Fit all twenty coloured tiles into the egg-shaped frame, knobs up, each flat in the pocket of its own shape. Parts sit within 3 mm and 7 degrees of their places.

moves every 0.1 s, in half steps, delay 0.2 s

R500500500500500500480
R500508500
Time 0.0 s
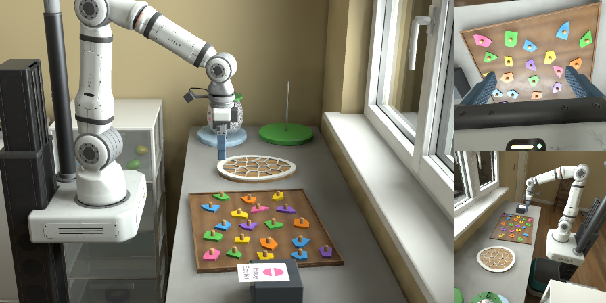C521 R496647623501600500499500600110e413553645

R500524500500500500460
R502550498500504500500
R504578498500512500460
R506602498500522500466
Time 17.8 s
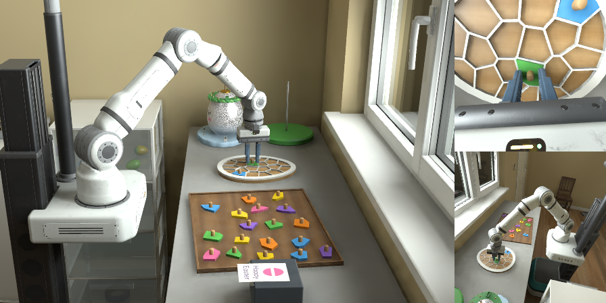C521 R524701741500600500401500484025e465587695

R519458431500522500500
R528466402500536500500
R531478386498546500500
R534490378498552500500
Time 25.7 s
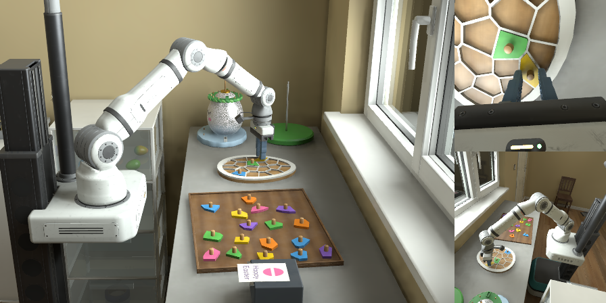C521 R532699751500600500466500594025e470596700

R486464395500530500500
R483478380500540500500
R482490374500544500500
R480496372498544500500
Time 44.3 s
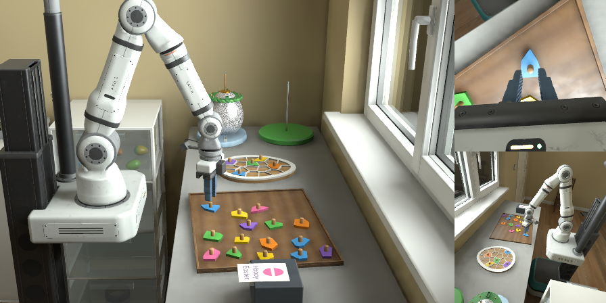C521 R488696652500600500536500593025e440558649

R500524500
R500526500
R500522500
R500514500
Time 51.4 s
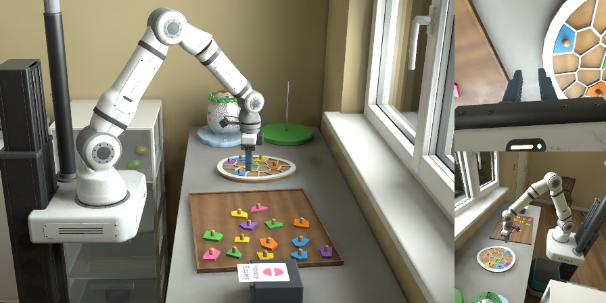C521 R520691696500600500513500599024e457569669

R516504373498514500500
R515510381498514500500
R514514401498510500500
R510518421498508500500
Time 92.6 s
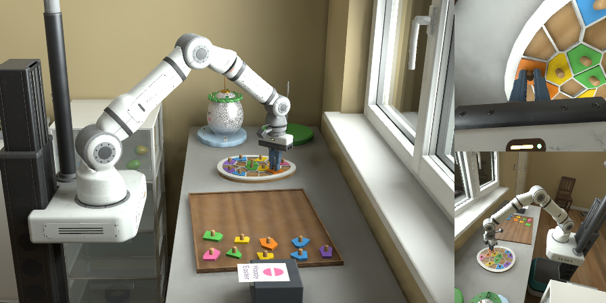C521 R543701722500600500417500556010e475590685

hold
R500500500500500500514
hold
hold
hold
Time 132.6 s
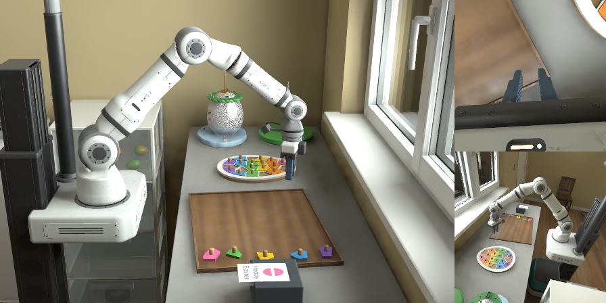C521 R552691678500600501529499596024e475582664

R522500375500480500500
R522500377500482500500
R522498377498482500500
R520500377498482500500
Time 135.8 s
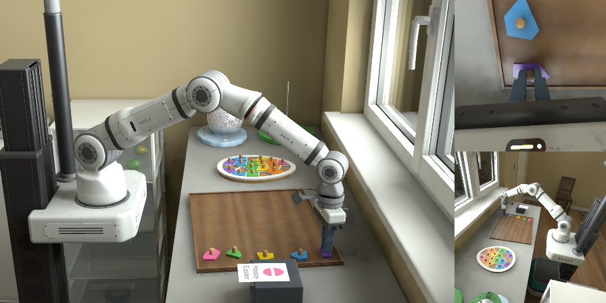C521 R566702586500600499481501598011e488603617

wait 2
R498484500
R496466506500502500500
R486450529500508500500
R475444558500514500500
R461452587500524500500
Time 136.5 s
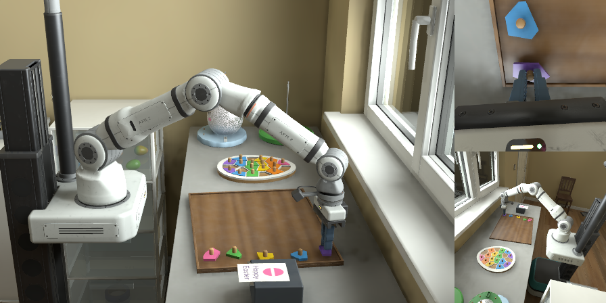C521 R566699586500600499481501598011e487601617

R454468605502532500500
R449484612502534500500
R449492612502536502500
R447496614500536502500
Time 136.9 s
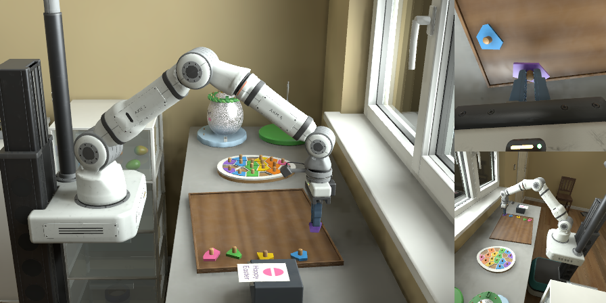C521 R559690603501600499497501600011e480588626

R447498614500536500500
R447498614500536500500
R449498614502536500500
R449500614502534502500
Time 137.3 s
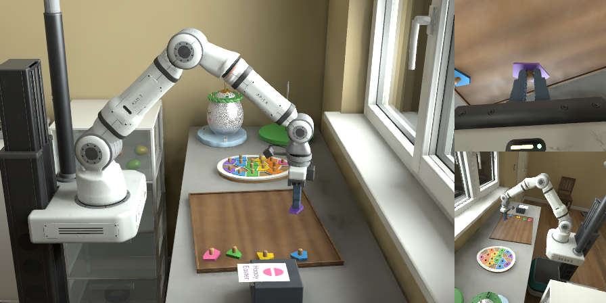C521 R549689627501600499523501597011e473578638

R449500614502534500500
R449498614502536500500
R449498614502536500500
R449498614500536502500
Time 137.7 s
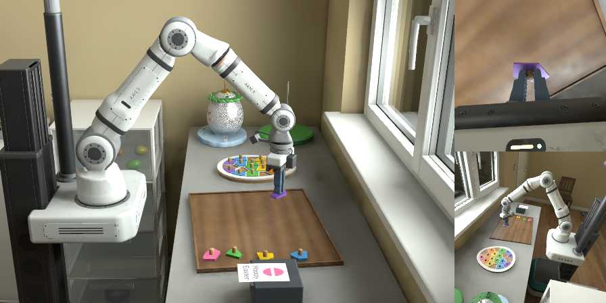C521 R539689651500600500547500588011e466572650

R449500612500536502500
R449500612502536500500
R449500614502536500500
R449500614502536500500
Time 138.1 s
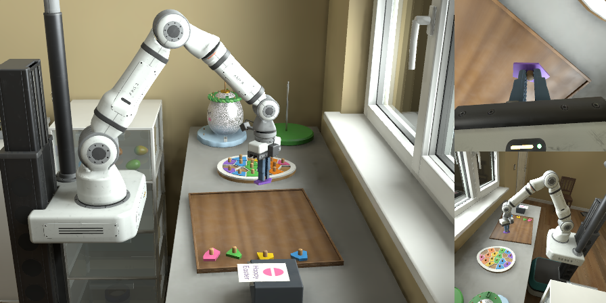C521 R529689675500600499568500573011e460569660

R451500615500536500500
R451500613500536500500
R451500615502536500500
R451506609502534500500
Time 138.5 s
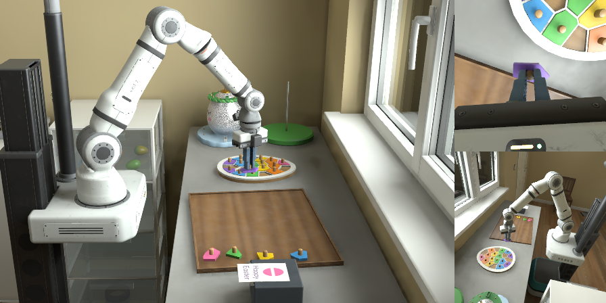C521 R518689700500600500585500553011e455569671

R454510599502532500500
R463514583502526502500
R471516566502520502500
R480516545500512500500
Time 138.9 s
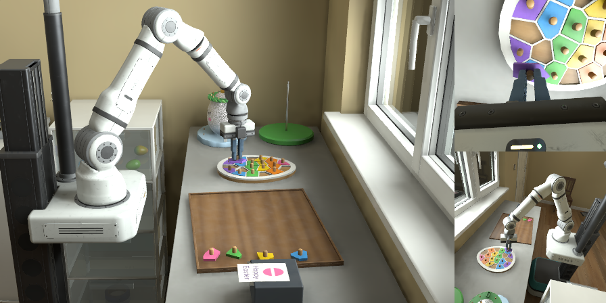C521 R509690722501600500595499531011e452570681

R488514527500506500500
R495510512
R500504502
hold
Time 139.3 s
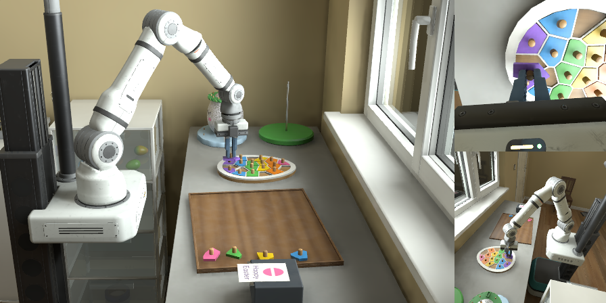C521 R504693733500600500598500521011e452573687

hold
R500508500
R500518500
R500524500
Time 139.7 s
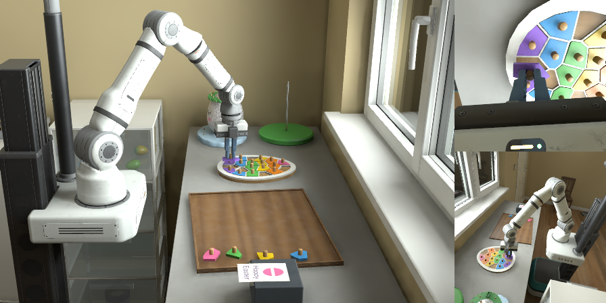C521 R504694733500600501598500521011e452573688

R500524500
R498522498
R500516500
R500512500
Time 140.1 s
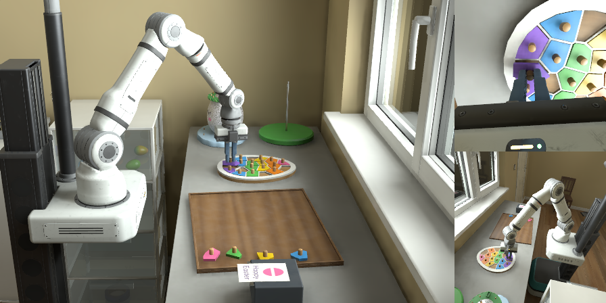C521 R504698734500600501598500521011e454575689

R500510500
hold
hold
hold
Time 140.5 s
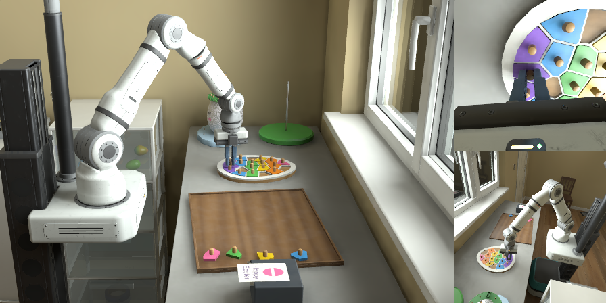C521 R504701734500600501598500521011e455577690

R500500500500500500514
hold
hold
hold
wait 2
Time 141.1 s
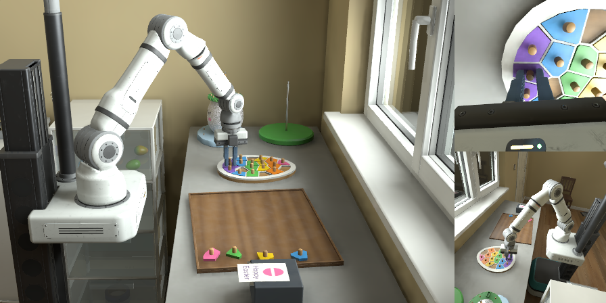C521 R504701734500600501598500521022e455577691

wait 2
R500484498
R501468490
R501456460500494498500
R502456428500486500500
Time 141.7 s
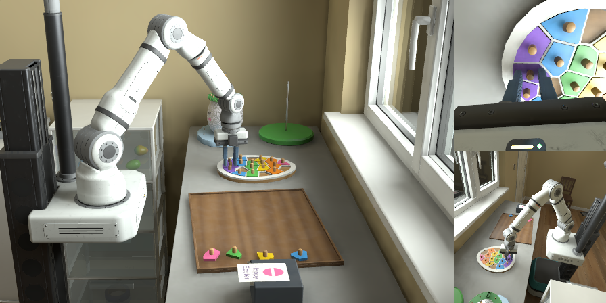C521 R504701733500600501598500521025e455576690

R502466400500478500500
R503478382500470500500
R504490374500466500500
R504494374500466500500
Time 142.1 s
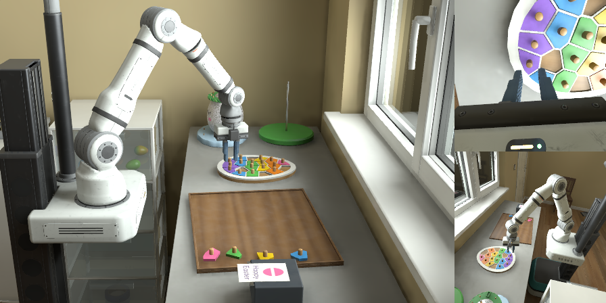C521 R504692720500600501595500530025e450569680

R502498374498466500500
R502498374498466500500
R504500374498466500500
R504500374498468500500
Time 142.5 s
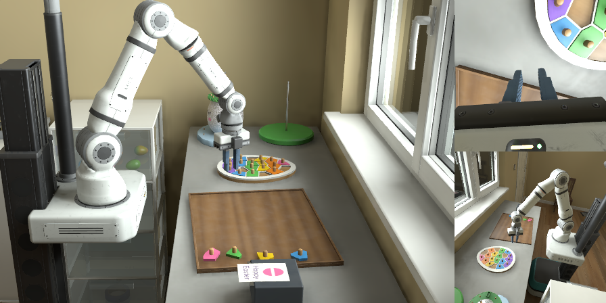C521 R504691694500600501585499552025e447564667

R504500374498468500500
R504500374498466500500
R506500374498466500500
R506500374498466500500
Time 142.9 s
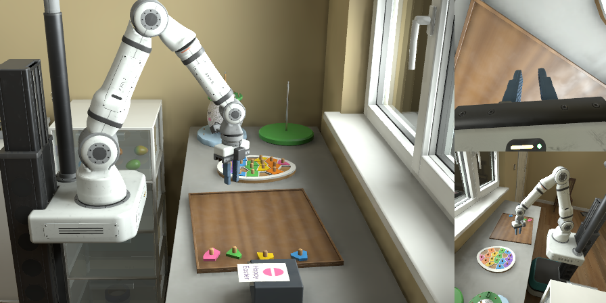C521 R505691667500600501571499571025e446561655

R504500372498466500500
R504500372498466500500
R506500374500466500500
R506500374500466500500
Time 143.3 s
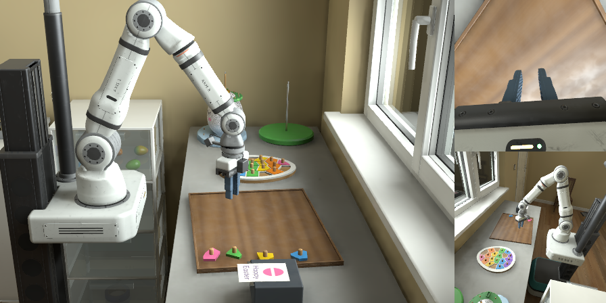C521 R505691641500600500551500586025e446561645

R506502372498466500500
R506502372498468500500
R506506378498468500500
R505510388498470500500
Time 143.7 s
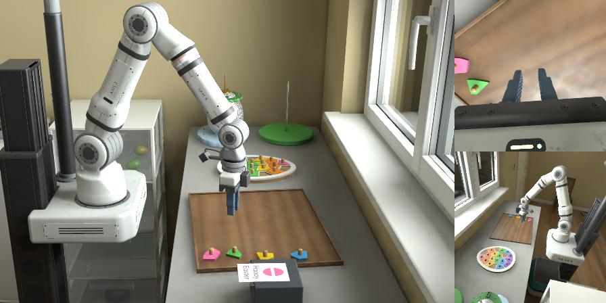C521 R505691614500600501528499596025e447562634

R505514406498474500500
R504518424498480500500
R504518450498488500500
R502516470
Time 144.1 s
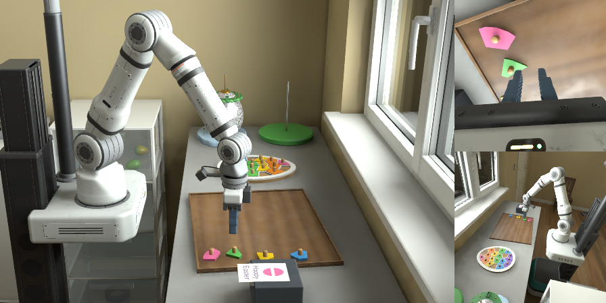C521 R505693591500600500508500600025e450566623

R501510488
hold
hold
R500500500
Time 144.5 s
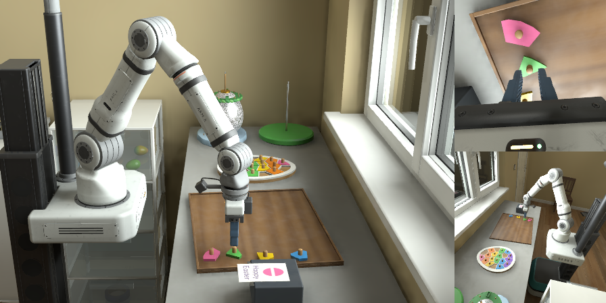C521 R505696584500600500502500600025e453569618

hold
R500508500
R500516500
R500524500
R500526500
R500522500
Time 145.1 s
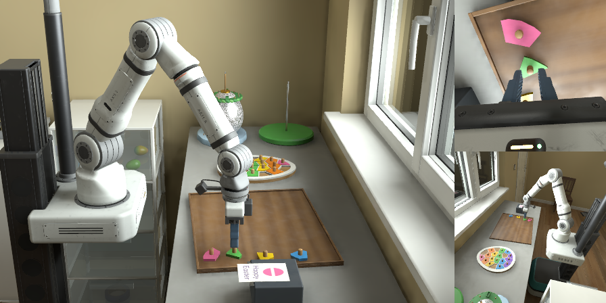C521 R505698584500600500502500600025e454569618

R500514500
R500508500
R500502500
hold
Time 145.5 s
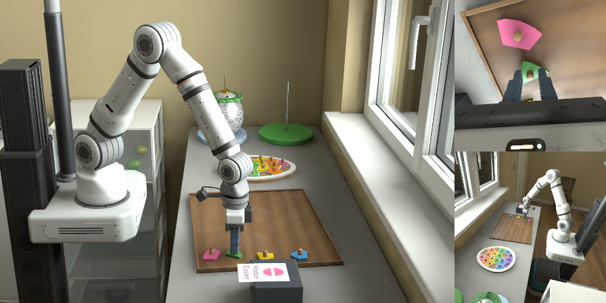C521 R505702584500600500502500600025e456572616

R500498500500498500475
hold
hold
hold
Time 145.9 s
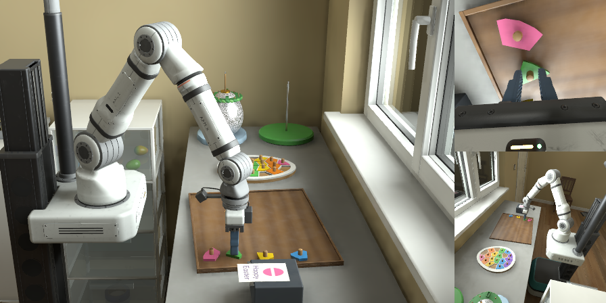C521 R505702584500600500501500600024e456572616

hold
hold
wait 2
R500482502
R499464508500502500500
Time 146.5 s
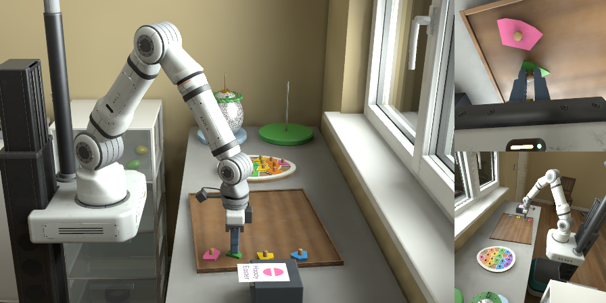C521 R505702584500600500501500600011e456572616

R503448536500506500500
R507444571500510500500
R510454603500516500500
R511470621500520500500
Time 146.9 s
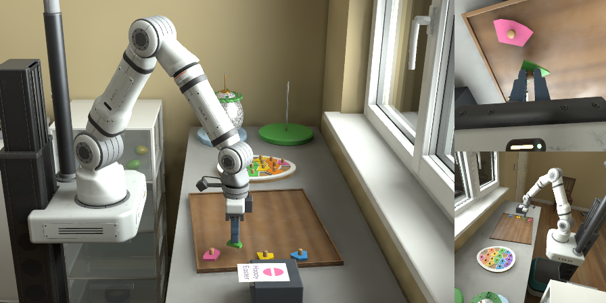C521 R506695589500600499504501600011e453568620

R510486629502524500500
R510494631502524500500
R512498631502524500500
R512500633502524500500
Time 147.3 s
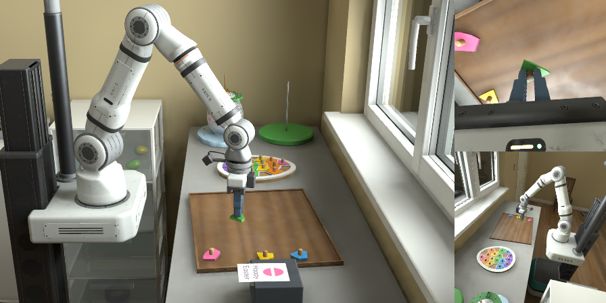C521 R509689614500600499519501598011e448563633

R512500633502524500500
R512500631502524500500
R514502631502524500500
R514502633502524500500
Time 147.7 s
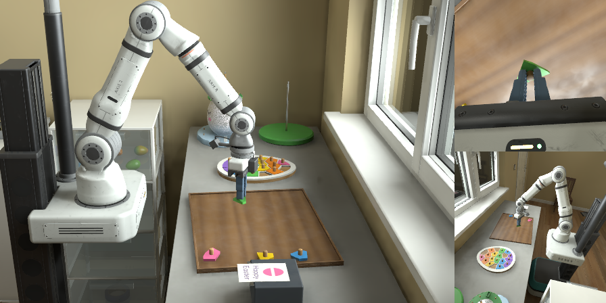C521 R512689641500600499536501593011e448562644

R514500633502524500500
R512500633502524500500
R514502633502524500500
R514502633500524500500
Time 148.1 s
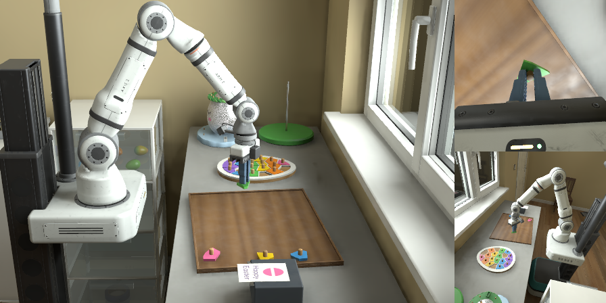C521 R515689669500600500551500586011e451563655

R514502633500524500500
R514500633502524498500
R514500631502524498500
R514502631502524500500
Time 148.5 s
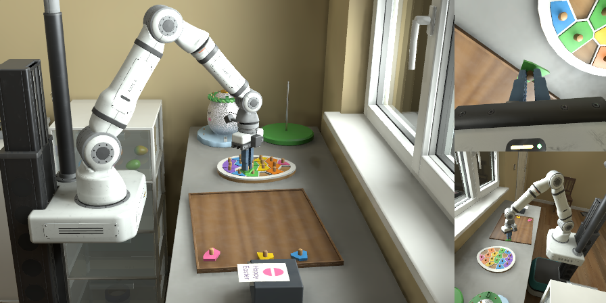C521 R518689697500600499566501576011e454567668

R514504633502524500500
R512504633502524500500
R512504627502524500500
R513508621502522500500
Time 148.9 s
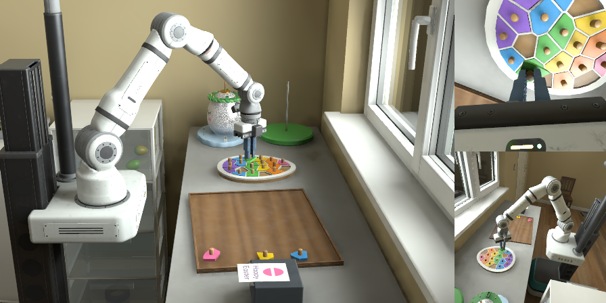C521 R521689724500600500578500563011e458574681

R510514603502518500500
R508518581500514500500
R506518553
R503516532502504498500
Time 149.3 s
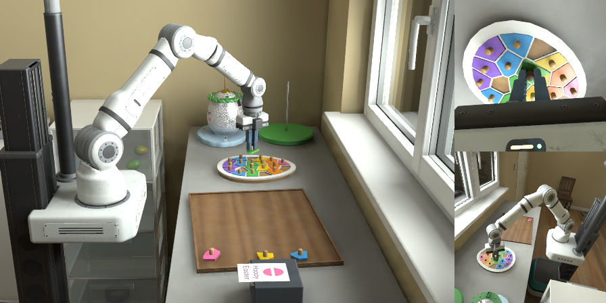C521 R523691748500600500586500551011e462584695

R501510514
R500502504
hold
hold
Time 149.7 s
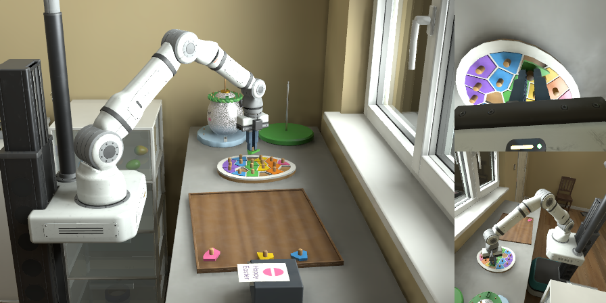C521 R524694754501600501588499548011e463589700

hold
R500508500
R500518500
R498524500
R498524500
R500520500
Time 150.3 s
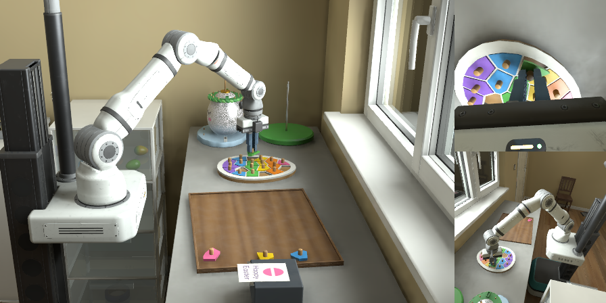C521 R524696754501600501588499548011e464590700

R500516500
R500512498
R500510498
R500506500
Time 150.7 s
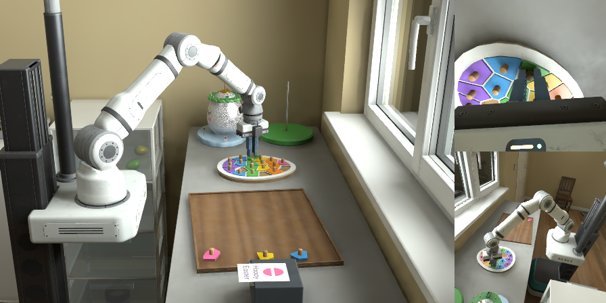C521 R524700754501600501588499548011e465592701

hold
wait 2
R500500500500500500514
hold
hold
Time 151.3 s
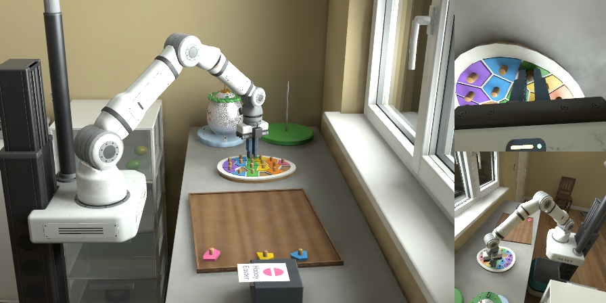C521 R524701754501600501588499548011e465592701

hold
hold
hold
hold
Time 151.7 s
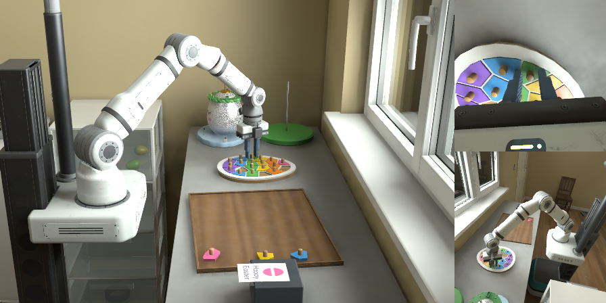C521 R524701754501600501588499548025e465593701

hold
R500482496
R501466488
R506454454500494500500
R512458419498486500500
R519468389500478500500
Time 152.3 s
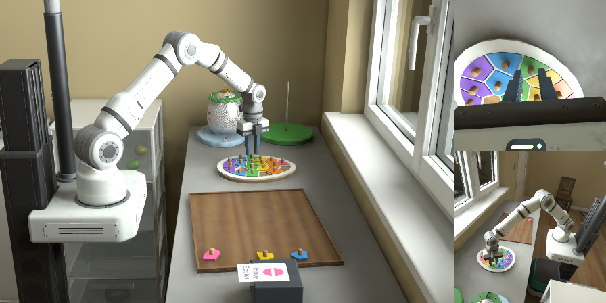C521 R524697752501600501587499549025e465591700

R520480375500472502500
R520490369500470500500
R520496367498470500500
R520498369498468500500
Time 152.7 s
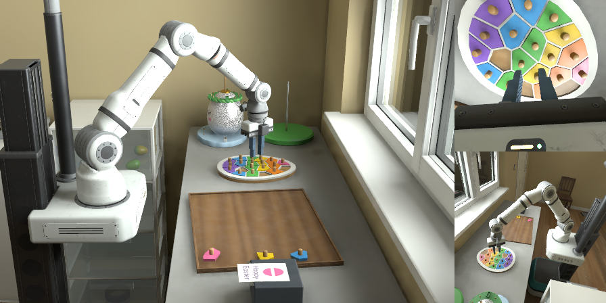C521 R528691728500600501578499563025e463581688

R522498369498468500500
R520500367498468500500
R520500369500470500500
R520500369500470500500
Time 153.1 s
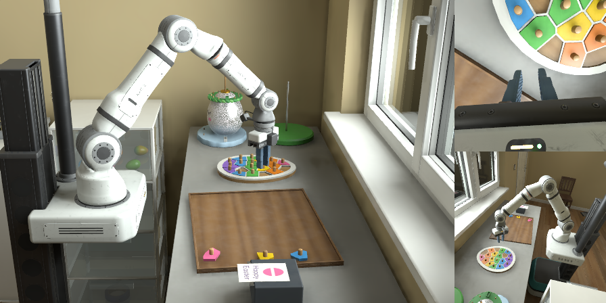C521 R532691701501600501562499579025e464575674

R520498369498468500500
R520498369498468500500
R522500369498468500500
R522500369498470500500
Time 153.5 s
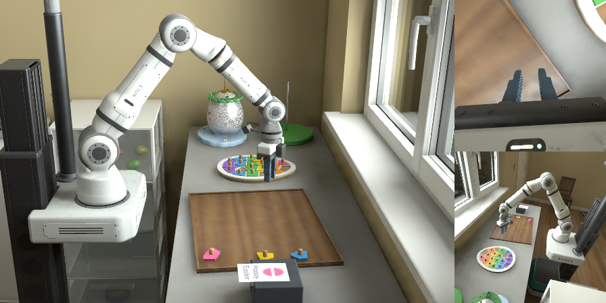C521 R535691673500600501542499591025e465573661

R522500369498468500500
R520500369500468500500
R520500369500468500500
R522500369498470500500
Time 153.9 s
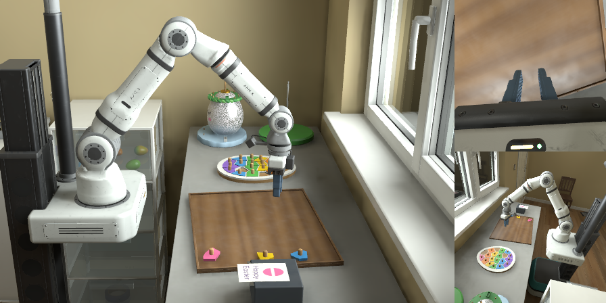C521 R539691645500600500521500598025e467573648

R522500369498470500500
R522502369498468500500
R520502369498468500500
R520504373498470500500
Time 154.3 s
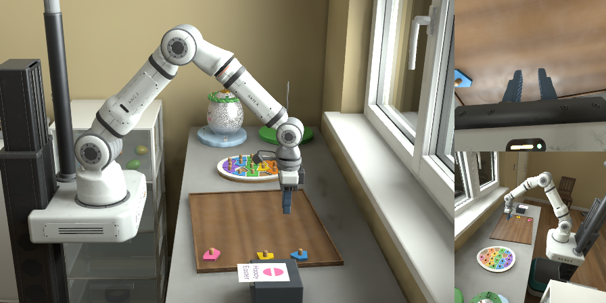C521 R543691618500600500499500600025e470576635

R519508381500472500500
R518512399500478498500
R514516419498482498500
R508518446498488500500
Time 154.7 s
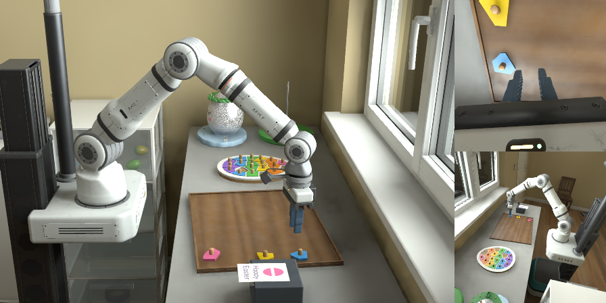C521 R547692592500600500478500597025e474583622

R504518468
R503510486
R500502496
hold
